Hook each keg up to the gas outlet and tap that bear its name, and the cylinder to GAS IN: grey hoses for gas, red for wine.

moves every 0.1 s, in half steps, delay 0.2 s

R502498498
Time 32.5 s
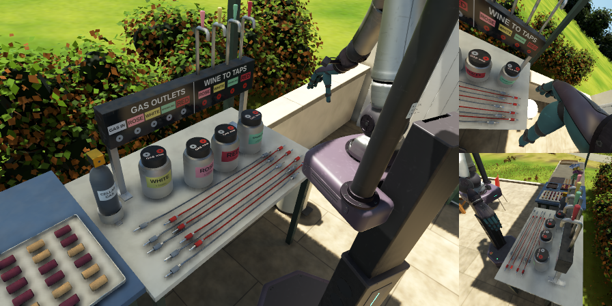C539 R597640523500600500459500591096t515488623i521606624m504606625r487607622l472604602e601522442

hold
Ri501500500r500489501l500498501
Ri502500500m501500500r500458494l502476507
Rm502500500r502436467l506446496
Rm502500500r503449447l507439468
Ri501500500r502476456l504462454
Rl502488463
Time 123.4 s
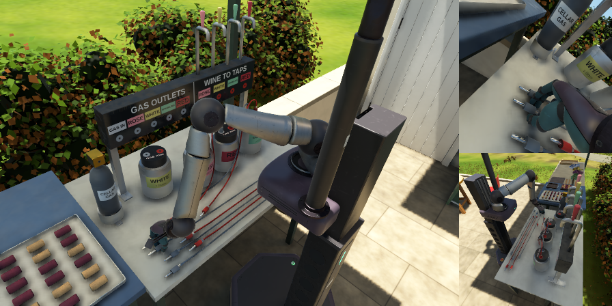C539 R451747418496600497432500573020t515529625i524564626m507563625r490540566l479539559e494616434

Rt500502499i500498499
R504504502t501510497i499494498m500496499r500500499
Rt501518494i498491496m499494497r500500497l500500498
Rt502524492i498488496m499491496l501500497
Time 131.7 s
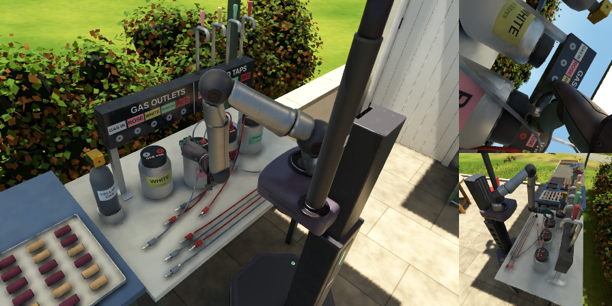C539 R474694505500509600401488501025t515527624i524566625m506566625r490540565l479539559e499601448

R506500500
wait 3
R504498492
R504496482t500506499i500497500m500497499r500500499l500500499
R502494468500504500500t500501500i500501500m500499500r500501500l500499500
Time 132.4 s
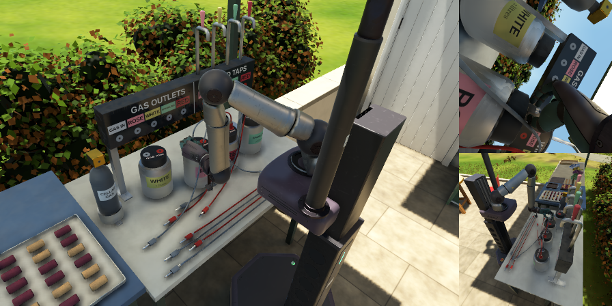C539 R475694505500509600401488501023t515528624i524566625m506566625r490540566l479539560e498602448

R504492460500510500500t501508498i500496499m500496498r500501499l500500499
R520496464500520500500t500498500i500499500m500501500r500500501l500500501
R540502470500532500500i500499500
R562510470500540500500m500502501
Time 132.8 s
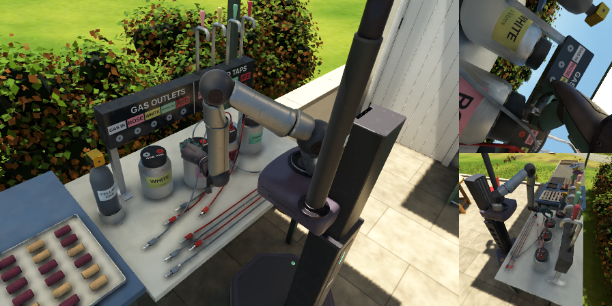C539 R475693499505509599401488506015t516533623i524563625m506563624r490541566l479539559e499601445

R572514460498544500500
R568514436488536504500
R556508412478524506500
R536500400466516510500
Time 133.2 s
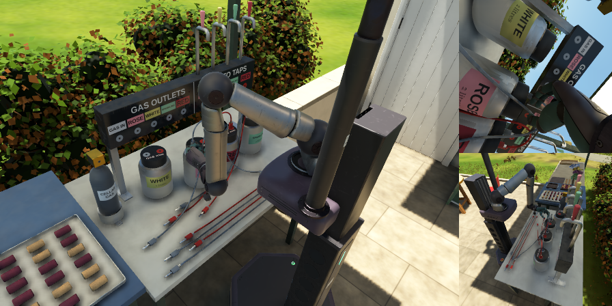C539 R485695494524510597404488525020t515529624i524564625m506565625r490540567l479539560e498602443

R518492400460514514500
R504490406456512516500
R496490414456512518500
R492496420454512518500
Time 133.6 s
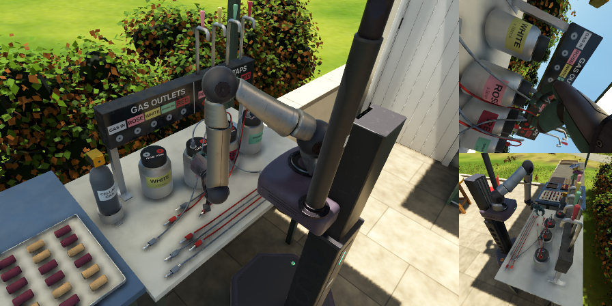C539 R491696478532529590408488537020t515529624i524564625m506565625r490540567l479539560e501596441

R488502426454512518500
R488510432456512520500
R488518438456512520500
R488524440456512522500
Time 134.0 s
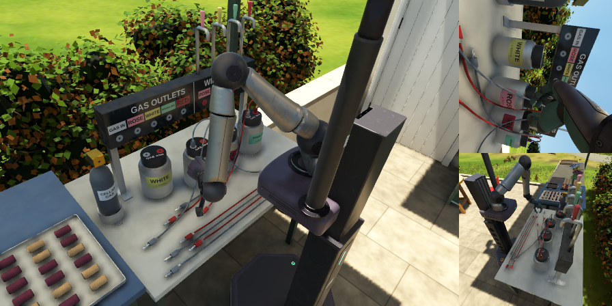C539 R489697463533557575412490547020t515529624i524564625m506565625r490540567l479539560e508586444

R488530444456512522500
R490536446456512524500
R490540448456512524500
R488544448458512524500
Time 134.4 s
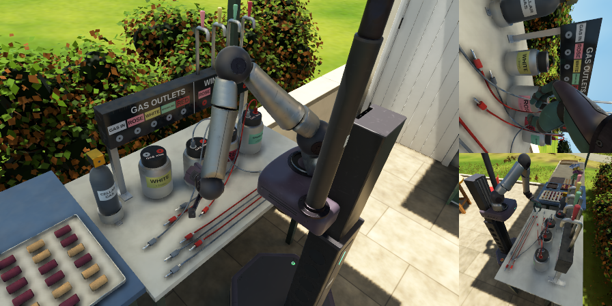C539 R486703453529577556417492555020t515529624i524564625m506565625r490540567l479539560e510584447

R488546450458512524500
R486550450458512526500
R486554452458512526500
R484560452458512528500
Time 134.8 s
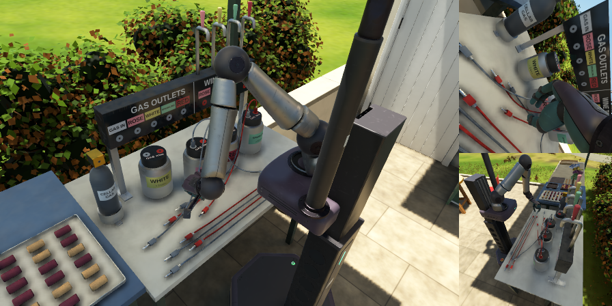C539 R484710445522590537421494561020t515529624i524564625m506565625r490540567l479539560e509585449

R484568454460512528500
R486582458462512528500e456570512
R488594464464510526500
R492598474470508522500
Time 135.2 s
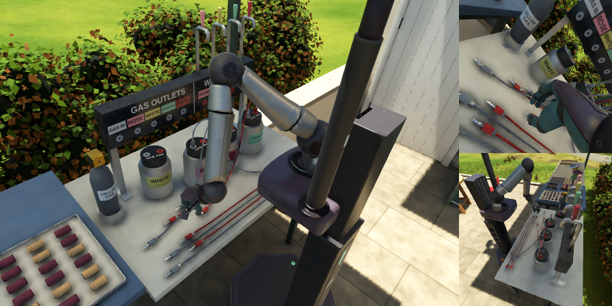C539 R480721436509599514426497567020t515529624i524564625m506565625r490540567l479539560e505591451

R496590486478506516500
R502562492
R502532498494502506500
hold
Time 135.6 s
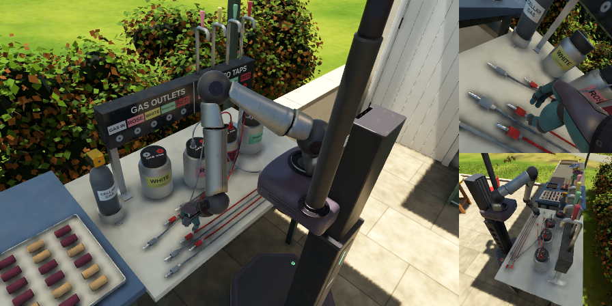C539 R478737431498600498430500571020t515529624i524564625m506565625r490540567l479539560e497605453

R502502500
hold
hold
hold
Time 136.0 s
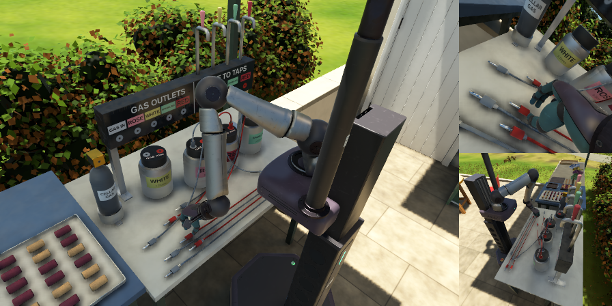C539 R478739431496600496430500571020t515529624i524564625m506565625r490540567l479539560e496609453

hold
R502498500
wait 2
R502510500500504500500
R502522498500506500500
R502530498500506500500
R502528498500504500500
R502520502
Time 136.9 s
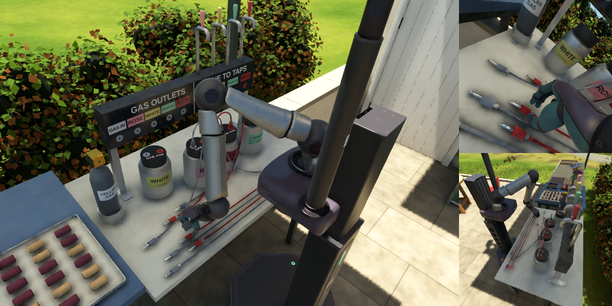C539 R478742431496600496431500573020t515529624i524564625m506565625r490540567l479539560e495611452

R498510504
R496504508
R494502510
R496508508
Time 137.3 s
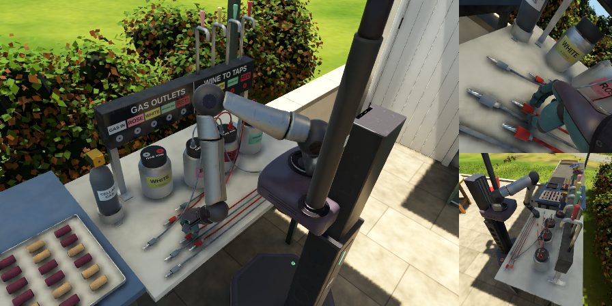C539 R478745431496600496432500574020t515529624i524564625m506565625r490540567l479539560e494614452

R498514504
R500516502
hold
R502506500
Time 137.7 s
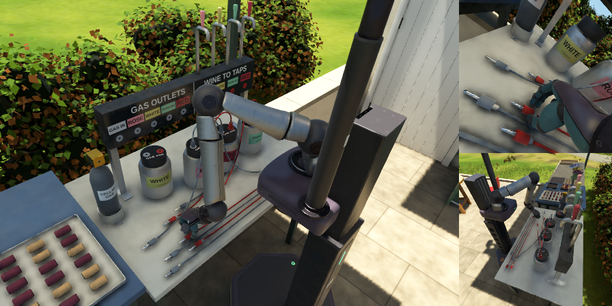C539 R477746432496600496432500574022t515528624i524564625m506565625r490540567l479539560e493615452

hold
hold
hold
Rt500504500i500496500m500496500
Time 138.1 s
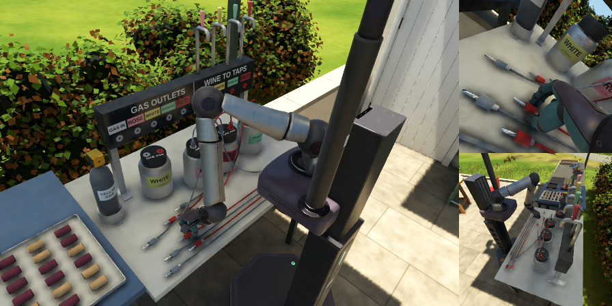C539 R476748432496600497432500574021t515529624i524564625m506565625r490540567l479539560e493617452

hold
Ri500496500
Rt500498500i500501500m500496500
Ri500501500
Rm500496500
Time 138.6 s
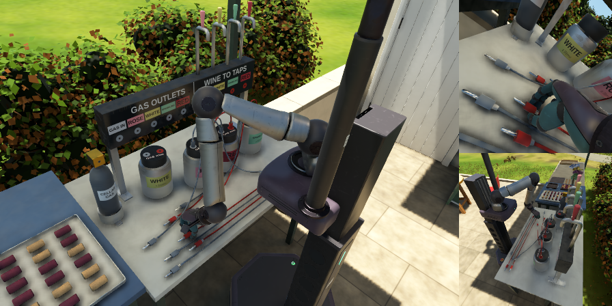C539 R477748432496600497432500574015t515531624i524562625m506561625r490540567l479539560e493617452

Rm500496500
hold
Rt500504500i500498500m500500499r500500499l500500499
Rt501512497i499494498m500497498r500500497l500500498
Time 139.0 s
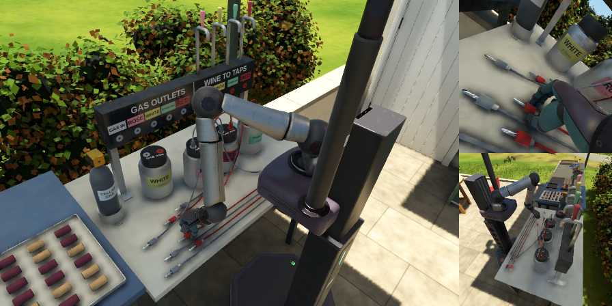C539 R476748432496600497432500574016t515529624i524562625m506557625r490540567l479539560e493617452

Rt502519494i499491497m500494497l501500497
Rt502519494i499492497m500492497r500500497
Rt501514496i499493498m499493497r500500497l501501497
Rm499493497r500500497
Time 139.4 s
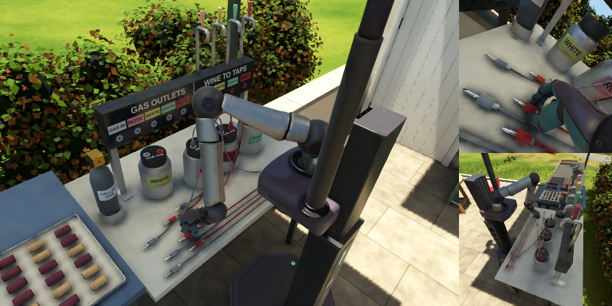C539 R477748432496600496432500574012t515532624i524560625m506557624r490540564l479539558e493617452

Rt501516495i498492498m499492497r500500497l501500498
Rr500500497l500500498
Rt502518494i499491497l500500498
Rt502519494i499491497r500501497l500500498
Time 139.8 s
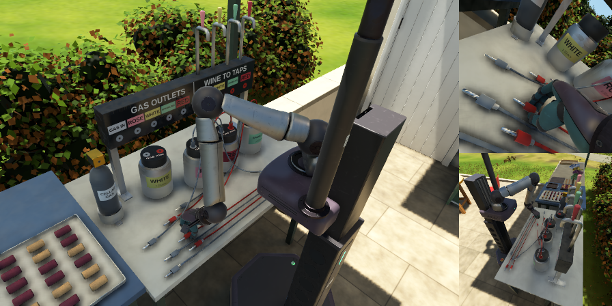C539 R477748432496600496432500574011t515532624i524560625m506556624r490540561l479540555e493617452

R502492500t502522492i498489496m500490495l500501498
R504466500502498498500t503525491i498488496m500489495
R504434504504492496500t503525490i498487495m499488494r499501499
R508402510508484492500t503526490l500501499
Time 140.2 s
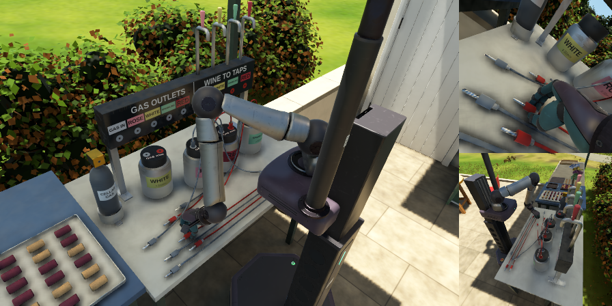C539 R477747432496600497432500574011t515533624i524560625m506556625r491541558l479540553e493617452

R514382518514476488500m499487494r499501499
R520374526518470486500
R524376532522464484500
R526386540524462482500i497486495r500502499
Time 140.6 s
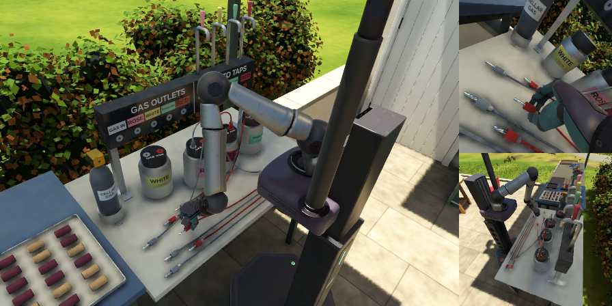C539 R477734434500600500427500568010t515533624i524560625m505556625r490541557l478541551e498603453

R526398544526460484500
R526410548526460484500
R524418552528460486500
R520424554528462488500
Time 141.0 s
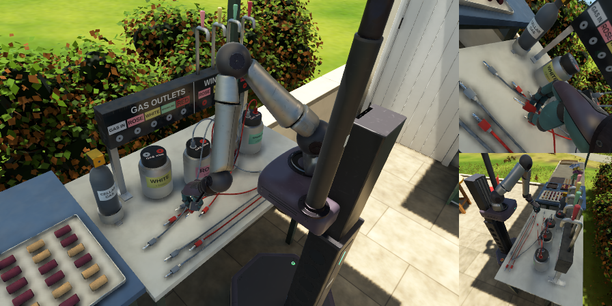C539 R481715440508599514414499552010t515533624i523560625m506556625r490543556l478542551e511583455

R518430554528462490500
R514434554528462492500
R510438556530460494500
R506442560532460496500
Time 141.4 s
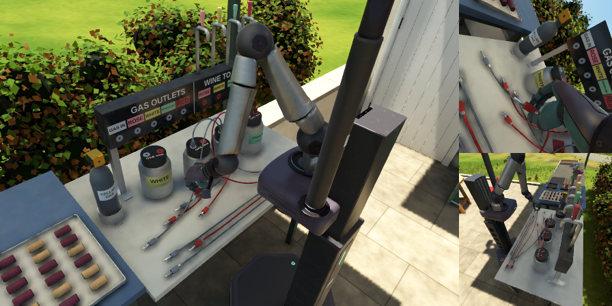C539 R485702449510594531405499531010t516533624i523560625m506556625r490543556l478542551e525570455

R504448560532460496500
R502452562532462498500
R502454562532462500500
R500458562532462502500
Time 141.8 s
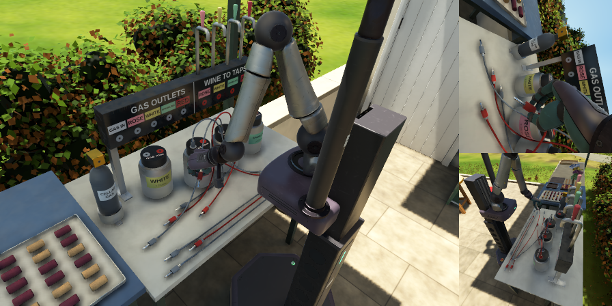C539 R485692460503587549400499508010t516533624i523560625m506556625r490543556l478542551e536563455

R500460562532462504500
R500466564532464506500
R500470566532464508500
R502474566532464510500e514502538
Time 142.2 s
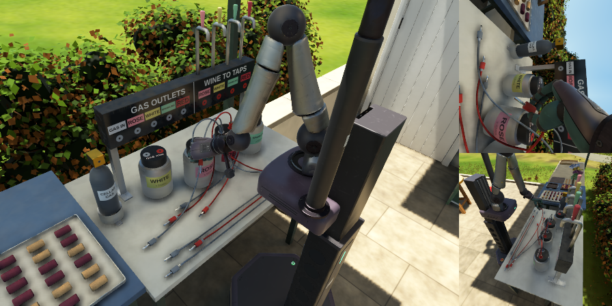C539 R484685470491577563401499486010t516533624i523560625m506555625r490543556l478542551e543560457

R506476564532464512500
R512482562532464512500
R516488560532464514500
R524496558532466516500
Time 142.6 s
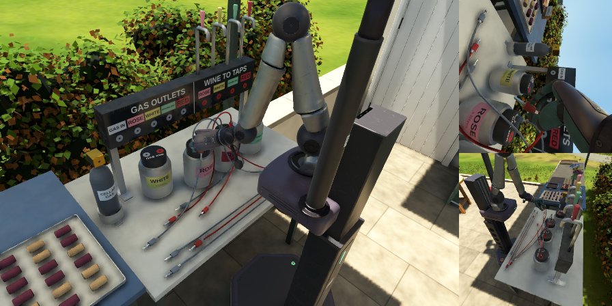C539 R484680482473563573406499466010t516533624i523560625m506555625r490543556l478542551e546560462

R532502558534468520500
R544510556534474522500
R552518554536482524500
R558526552538490526500
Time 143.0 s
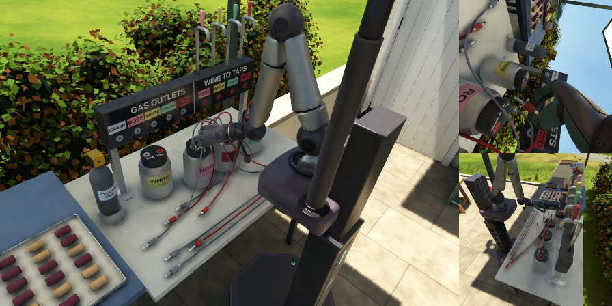C539 R486678492454546576414499449010t516533624i523560625m506555625r490543556l478542551e544564472

R556530552538494528500
R540528550534498526500
R520522550528500520500e470598578
R492514544518500514500
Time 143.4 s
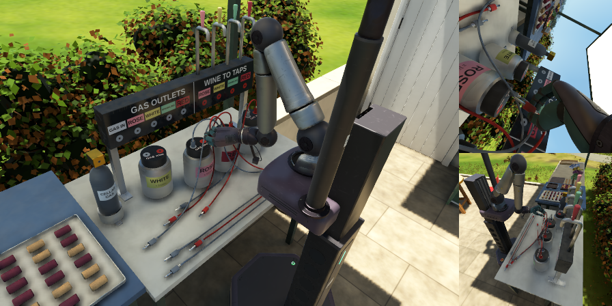C539 R494680501443523579419499442010t516533624i523560625m506555625r490543556l478542551e533579491

R468508542
R454504538
R448504536
R454502532
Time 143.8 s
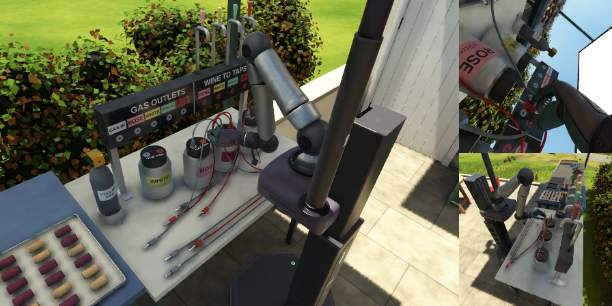C539 R494683509441508581419498441010t516533624i523560625m506555625r490543556l478542551e530591501

R462500526
R476500516
hold
hold
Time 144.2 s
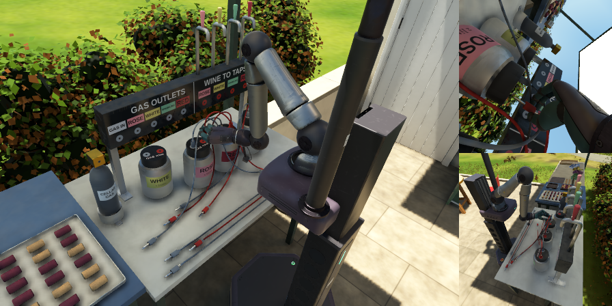C539 R486684515441507581419498441010t516533624i523560625m506555625r490543556l478542551e529590499

hold
R502498500
R502498500502500498500
R502502500508500494500
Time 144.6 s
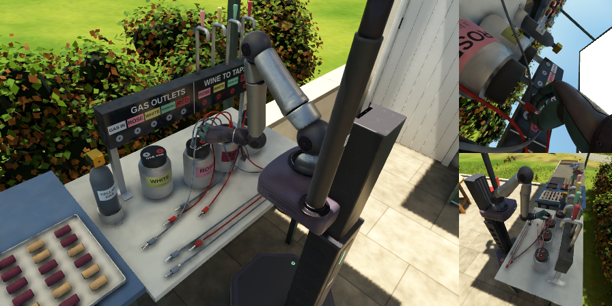C539 R484684516441508581419498441010t516533624i523560625m506555625r490543556l478542551e529590499

R502506498512500490500
R502512498510500490500
R502516498
R502516500
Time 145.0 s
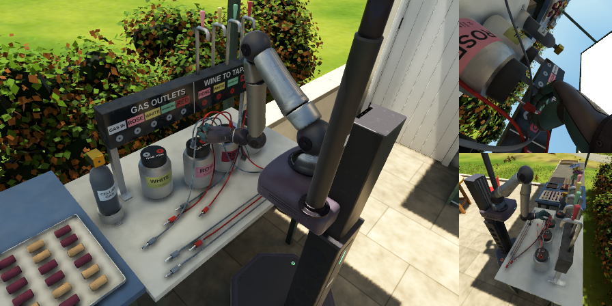C539 R484684516441507581419502441010t516533624i523560625m506555625r490543556l478542551e528589498

R502514500
R502510500
hold
hold
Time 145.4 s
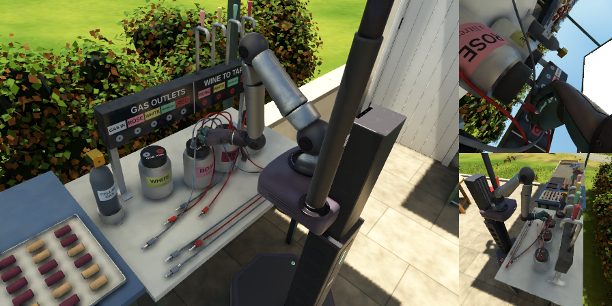C539 R484687515442506581419506441010t516533624i523560625m506555625r490543556l478542551e527591498

hold
hold
R502500500
R502502500
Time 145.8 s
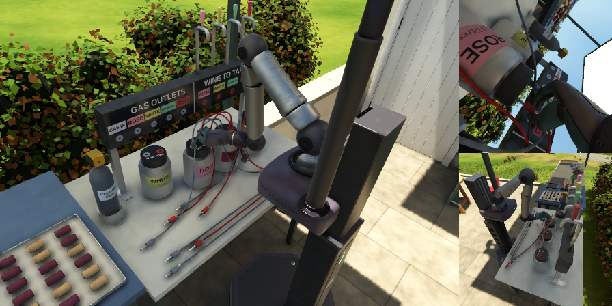C539 R484687515442506581419506441010t516533624i523560625m506555625r490543556l478542551e526592499

R504508498
R504514498
R504520498
R504522500500500502500
R504524500498500502500
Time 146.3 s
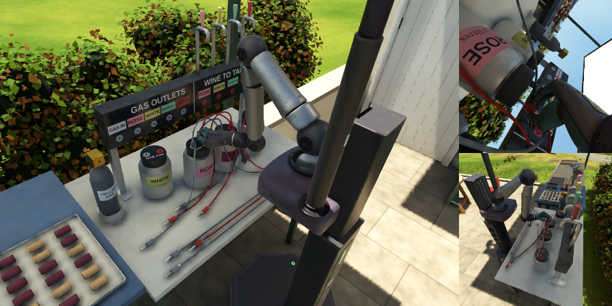C539 R484689515442506581419506441010t516533624i523560625m506555625r490543556l478542551e526594499

R504526500498500504500
R504526500
R504530500496502502500
R504532502
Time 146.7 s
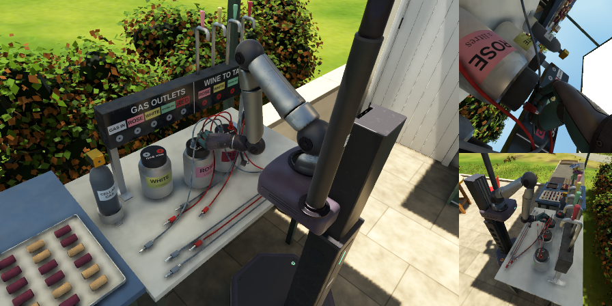C539 R484691515441505581419504441010t515532624i523560625m506555625r490543556l478542551e524598501

R504528502
hold
hold
hold
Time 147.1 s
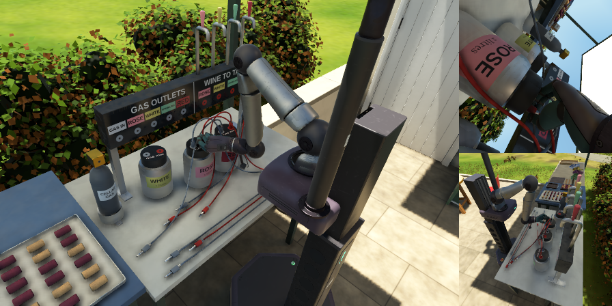C539 R484694515442505581419502442010t514532624i522559625m505555625r490543556l478542551e523602503

R504502500
R502490500
R502488500
hold
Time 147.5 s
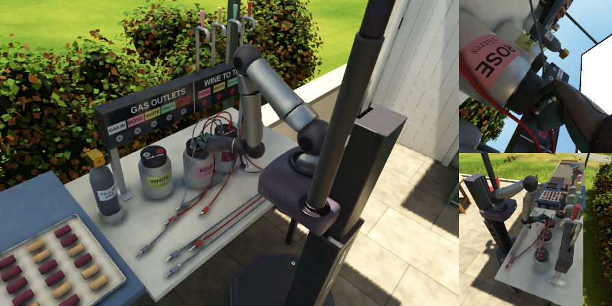C539 R484694515442505581419502442010t515533624i522560625m505555625r490543556l478542551e523603503

Rt502524491i499487496m500489495
Rt502526490i499486495m499488494
Rt502527490m499487494
hold
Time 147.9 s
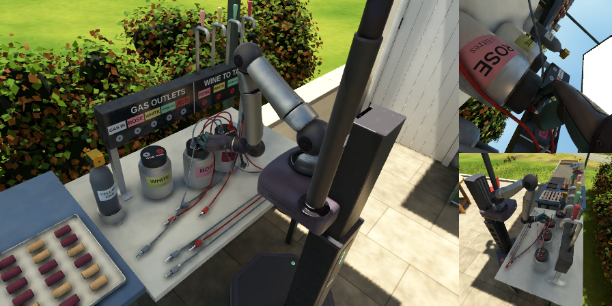C539 R484694515442506581419503442010t517532624i524560626m507555625r490543556l478542551e524600502

hold
R502498500t500520493i497490496m500493496r500499502l500499501
Rt498506498i499499499m500503499r500497506l501499503
R502500500t497496500i500505500m500510500r500498509l501498507
Rt497495500i500506499m500511500r500498507l500499505
Rt497494500i499505499m500510501r500500504
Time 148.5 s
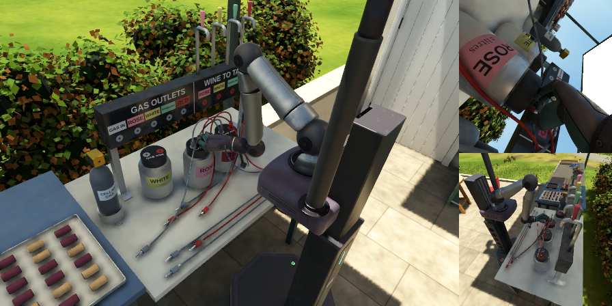C539 R485694515442506581419503442011t518533624i525561626m506556625r490542558l478541552e524600502

Rt499497500i499503500m500508501r500500502l500500502
Rt500499500i499500500
Rm501505501
R504498496t501505500m500501501l501500501
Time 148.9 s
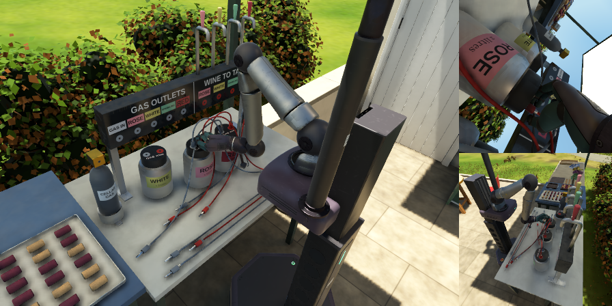C539 R485693515442506581419503442024t515527624i524567625m506566625r490540565l478540557e524600502

R508498490t501513497i499496499m500496499r500500498l501500499
R516496480t500504499i500499500m500499500r500499500l500500501
R524494468t501511497i500494499m500495499r500500498l500500499
R522488464496504498500t502518494i499491498m500493498r500500497l500500497
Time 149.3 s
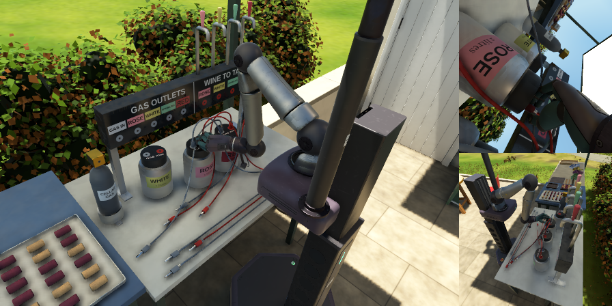C539 R485693515442506581419503442017t515533624i523564625m506564624r490541565l479539558e523600502

R516478468490512494500t502516495i499492498l501500497
R510468468482520490500t499488503i501505502m500503502r500500502l500500502
R510466460476528486500i501507502r500500502l500500502
R514468448472532484500r500500502
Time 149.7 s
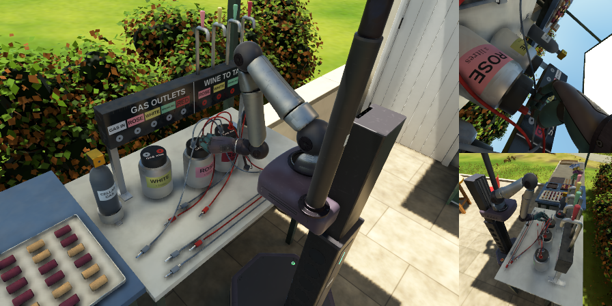C539 R488691509445510583417502445000t517547619i523557623m506558622r490540562l479539556e523599501

R514472438468534484500r500500501l500500501
R514476432466534486500
R510480428466534486500r500500501
R504486426466534488500e524444444
